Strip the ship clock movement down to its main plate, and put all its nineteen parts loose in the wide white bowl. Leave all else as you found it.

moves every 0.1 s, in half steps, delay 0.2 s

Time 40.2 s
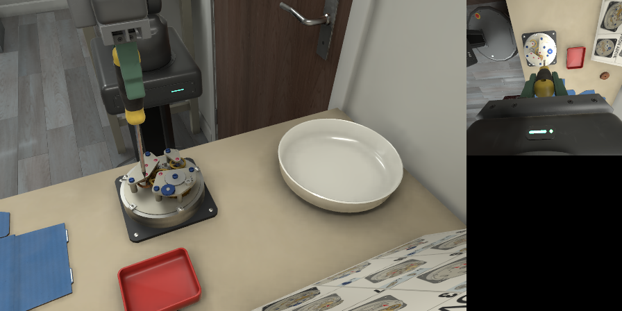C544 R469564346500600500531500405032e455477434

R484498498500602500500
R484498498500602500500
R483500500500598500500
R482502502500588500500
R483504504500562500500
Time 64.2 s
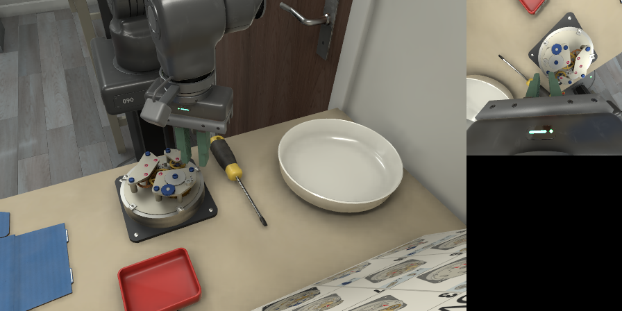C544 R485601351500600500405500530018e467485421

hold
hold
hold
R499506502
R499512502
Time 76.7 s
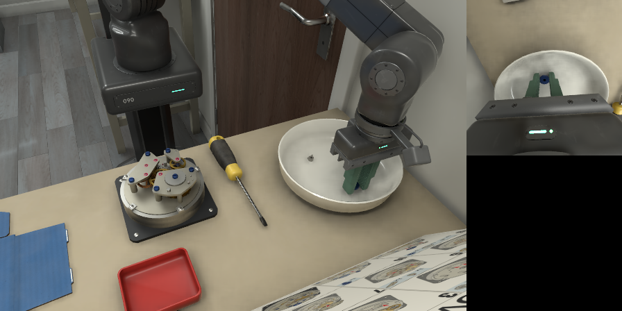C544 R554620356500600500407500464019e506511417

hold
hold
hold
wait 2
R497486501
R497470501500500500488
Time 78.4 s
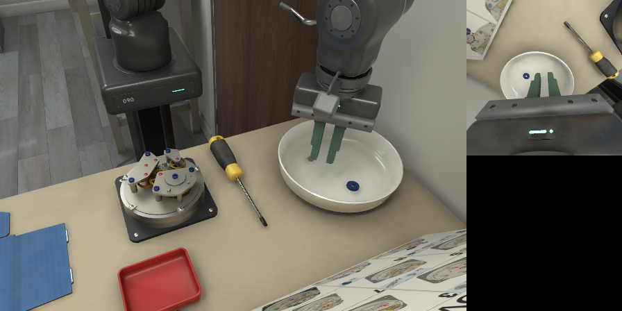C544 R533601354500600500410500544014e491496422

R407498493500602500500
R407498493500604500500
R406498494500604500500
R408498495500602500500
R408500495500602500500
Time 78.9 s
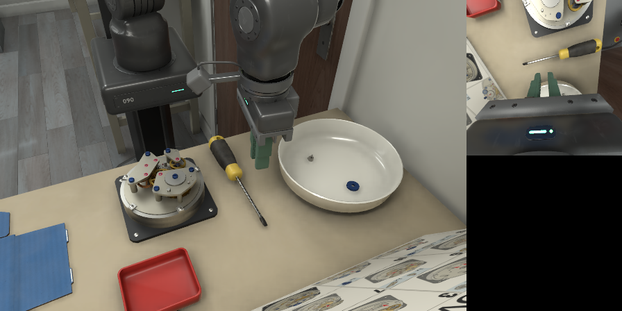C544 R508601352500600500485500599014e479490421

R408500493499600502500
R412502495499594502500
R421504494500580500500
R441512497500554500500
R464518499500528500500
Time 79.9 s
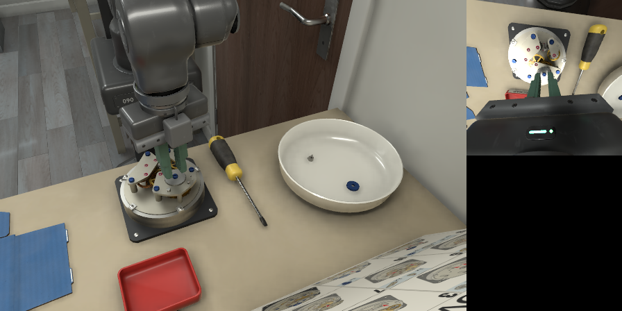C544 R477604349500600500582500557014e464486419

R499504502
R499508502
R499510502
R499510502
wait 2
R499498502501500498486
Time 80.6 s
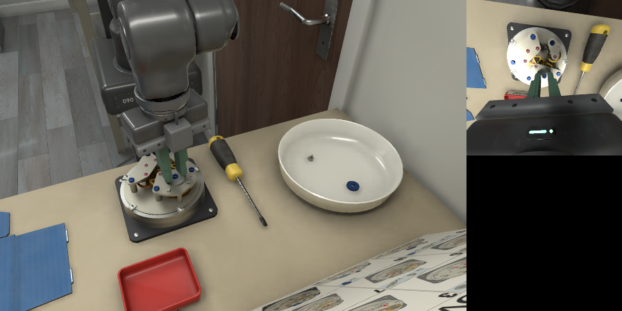C544 R477606349500600500582500557014e465487418

hold
R499500502500500500500
hold
hold
hold
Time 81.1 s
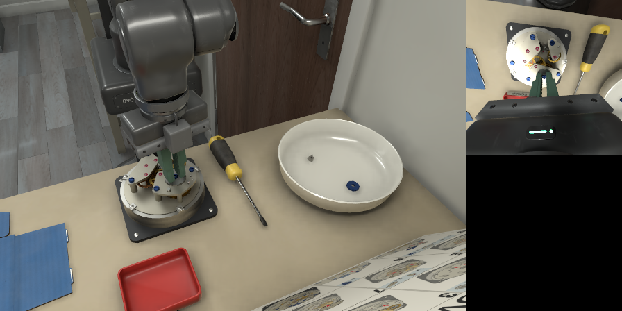C544 R477606349500600500582500557008e465487418

R499500502500452500500
R499500502500406500500
R499500502500388500500
R499500502500388500500
R499500502500388500500
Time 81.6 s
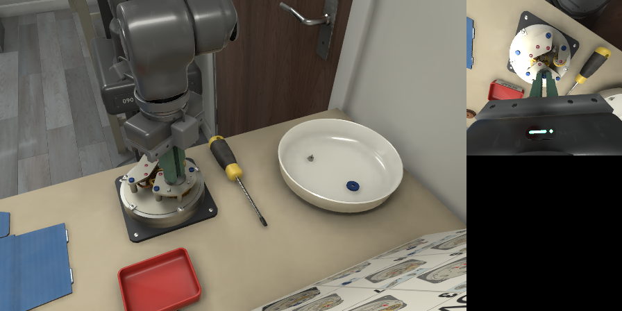C544 R477606349500600500549500587008e465487418

R499500502500388500500
R499500502500388500500
R501500503500388500500
R501500503500388500500
R499500502500388500500
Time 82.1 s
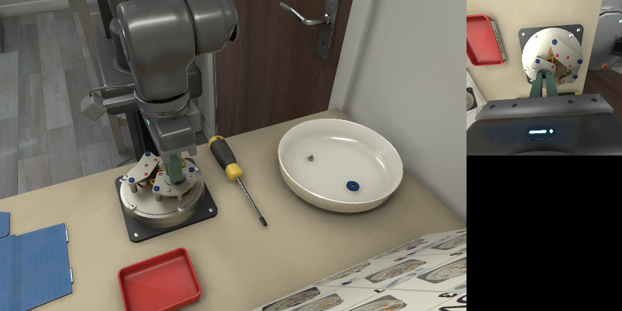C544 R477606349500600500449500586008e465487418

R499500504500386500500
R499500504500386500500
R499500504500388500500
R499500504502388501500
R499500504502388501500
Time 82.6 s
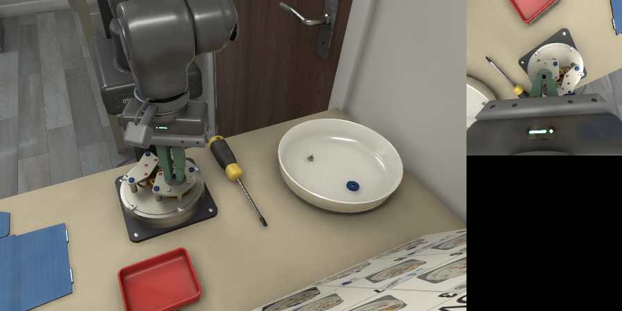C544 R477606349500600499400500498008e465487418

R499500504500388500500
R499500504500388500500
R499500504500388500500
R499500504500388500500
R497500503500386500500
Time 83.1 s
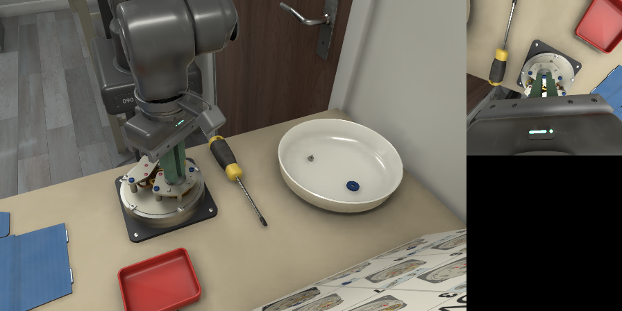C544 R478606349500600500452500412008e465487418

R497500503499386502500
R497500503499388502500
R497500501500388500500
R497500501500388500500
R497500501500388500500
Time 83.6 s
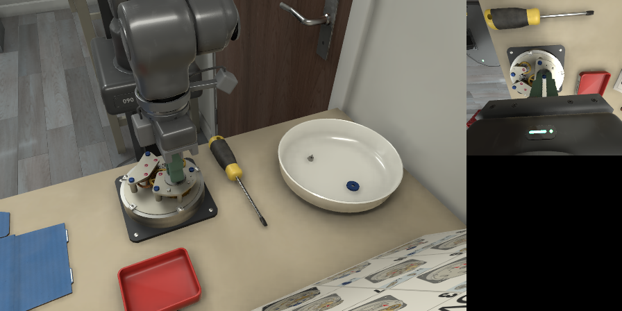C544 R478606349500600500553500415008e465487418

R497500501500388500500
R497500501498388499500
R499500502498394499510
R499500502500434500507
R499500502500476500500
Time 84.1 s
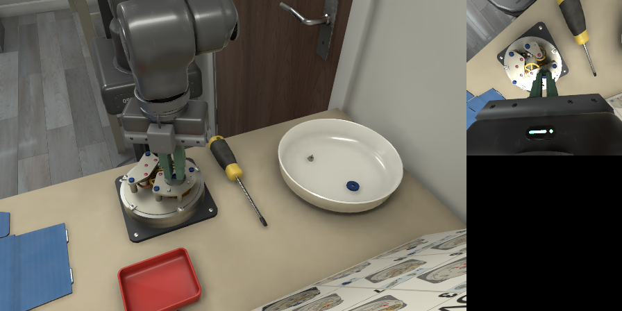C544 R477606349500600500600500503008e465487418

hold
hold
hold
hold
hold
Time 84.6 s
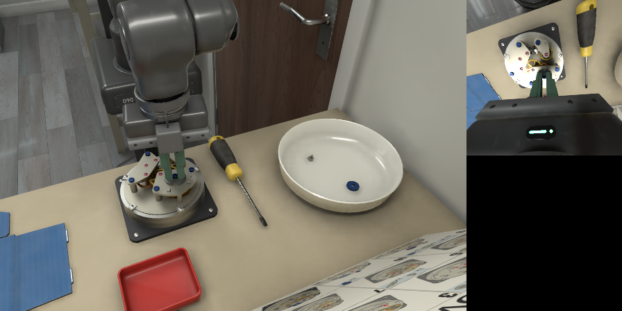C544 R477606349500600500597500523010e465487418

R499498502500508500500
R499496502500548500500
R500494500500590500500
R500494500500608500500
R499496502500612500500
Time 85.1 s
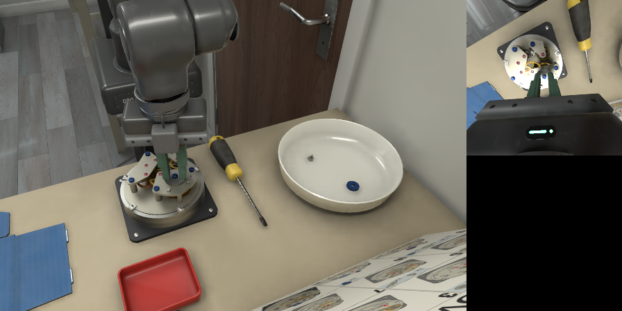C544 R477606349500600500600500499015e465487418

R499498502500612500500
R499500502500612500500
R499500502500612500500
R499498502500614500500
R499498502500614500500
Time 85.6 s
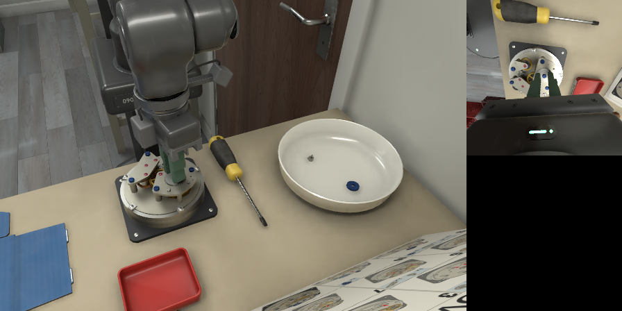C544 R477606349500600500549500413015e465487418

R499498502500612500500
R499498502500612500500
R499498502500612500500
R499500502502612501500
R499500502500612500500
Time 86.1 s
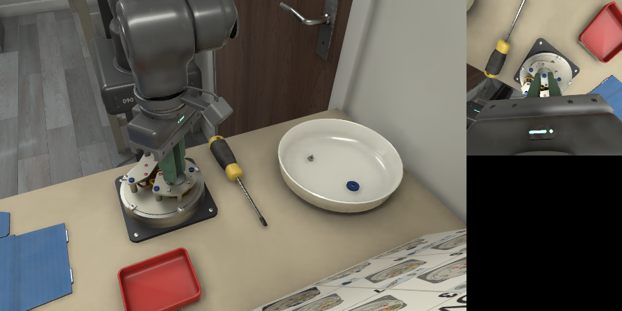C544 R477606349500600500448500415015e465486418

R499498502500614500500
R499498502500614500500
R500498500500612500500
R499500502500612500500
R499498502500612500500
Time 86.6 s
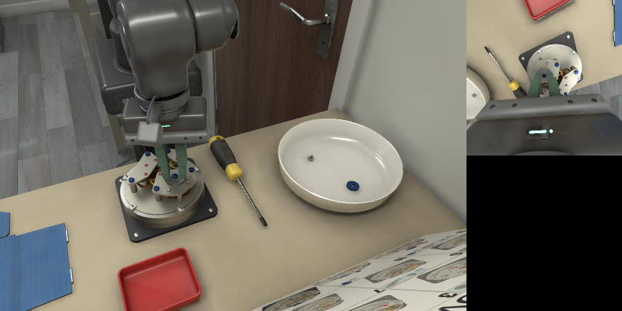C544 R477606349500600500400500503015e465487418

R499498502500612500500
R499498502500612500500
R499500502500614500500
R499500502498614499500
R499500502498612499500
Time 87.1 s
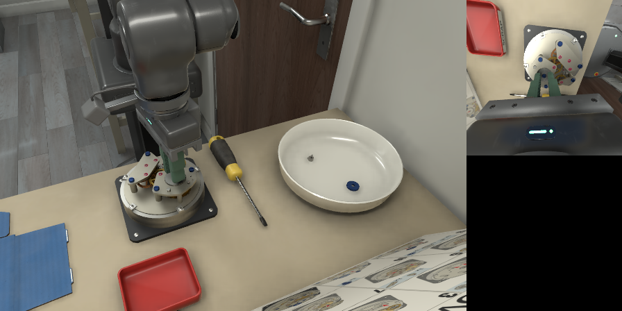C544 R477606349500600500453500588015e465487418

R499500502500612500500
R499502502500604500486
R499502502500566500500
R499500502500524500500
hold
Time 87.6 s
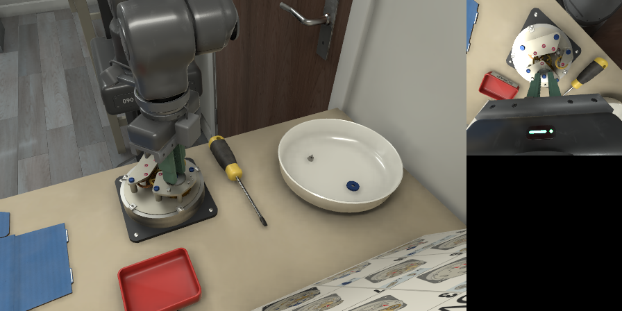C544 R477606349500600500548500588015e465487418

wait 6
R501500503
hold
hold
R501500503500454500500
R501500503500406500500
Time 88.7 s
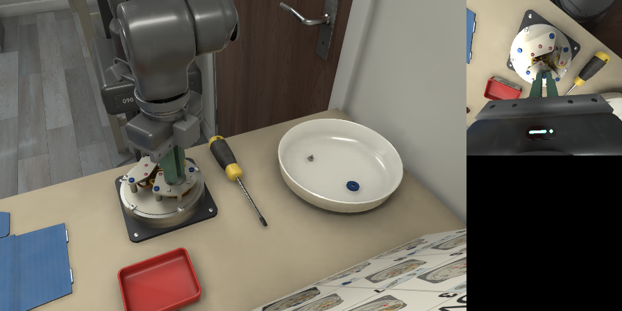C544 R477606349500600500552500586008e465487418

R501500503500388500500
R501500503501388498500
R501500503501386498500
R501500503500386500500
R500500504500386500500
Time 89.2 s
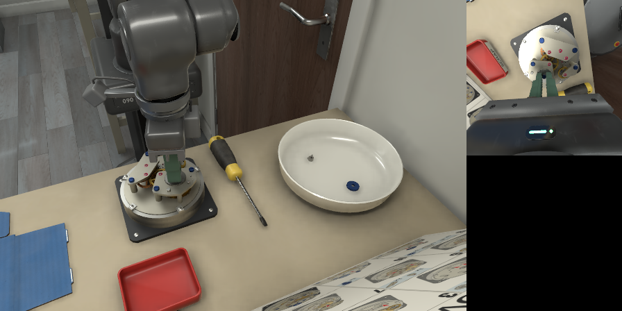C544 R477606349500600500479500598008e465487418

R500500504500386500500
R500500504500386500500
R500500504502388501500
R500500504502388501500
R500500504502386501500
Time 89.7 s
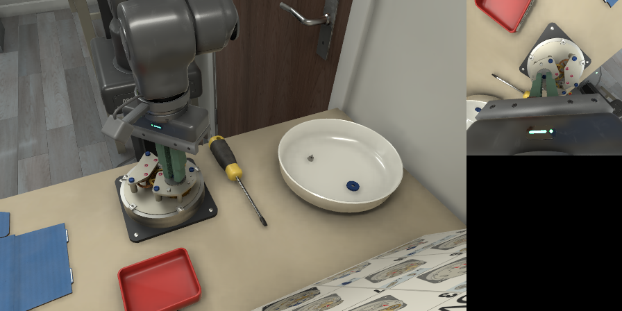C544 R477606349500600499404500530008e465487418

R500500504500386500500
R500500504500386500500
R500500504500388500500
R500500504502388501500
R500500504502386501500
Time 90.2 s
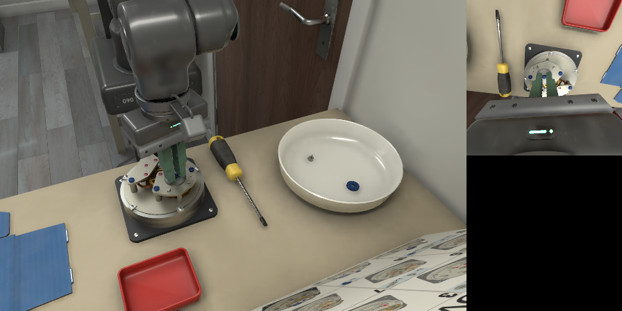C544 R477606349500600499427500432008e465487418

R500500504500386500500
R500500504500386500500
R500500504500386500500
R499500504500388500500
R499500504500388500500
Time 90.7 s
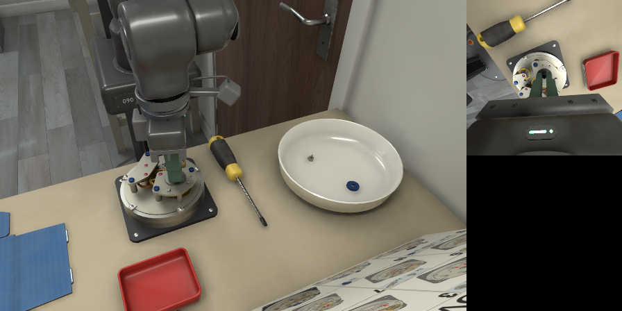C544 R478606349500600500523500403008e465487418

R499500502500386500500
R501500503502386501500
R501500503500388500500
R501500503500396500510
R501500503501434498506
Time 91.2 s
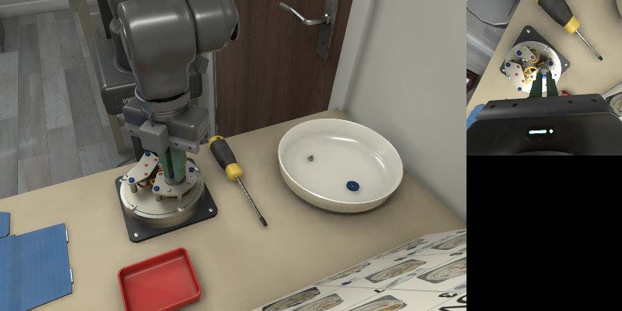C544 R477606349500600500596500473008e465487418

R501500503501476498500
hold
R499498502500508500500
R499496502500548500500
R499494502500588500500
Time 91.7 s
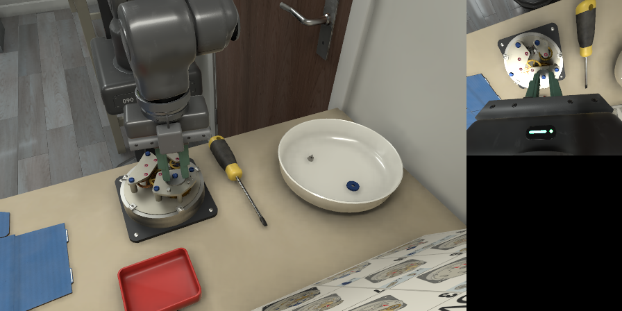C544 R478606349500600500597500523018e465487418

R499494502500608500500
R499498502500612500500
R499498502500612500500
R499498502500612500500
R498498499499612502500
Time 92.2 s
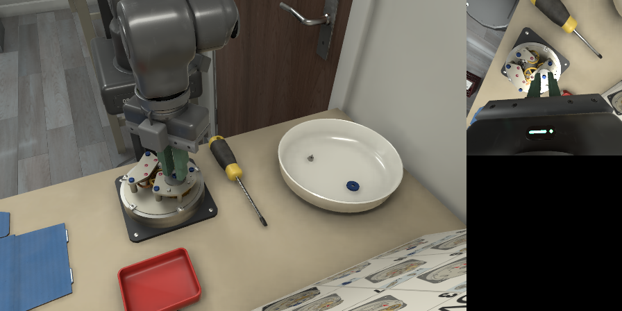C544 R478606349500600500586500449014e465486418

R500500500499612502500
R499500502500612500500
R499498504500612500500
R499498502500612500500
R499498502500612500500
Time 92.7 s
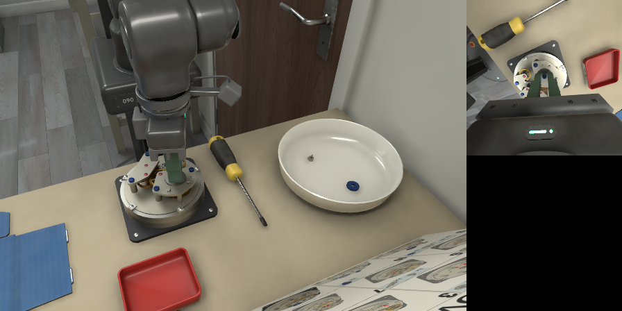C544 R478606349500600500499500400014e465487418

R499500502500612500500
R499498502500612500500
R499498502500612500500
R499498502500612500500
R499500502500612500500
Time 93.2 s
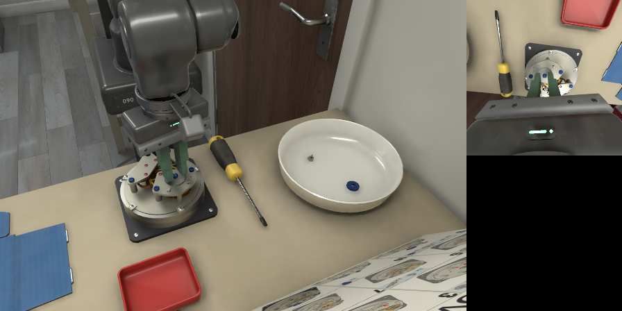C544 R478606349500600500413500451014e465487418

R500500500500612500500
R500498500498612499500
R499498502498612499500
R499498504500612500500
R499498502500612500500
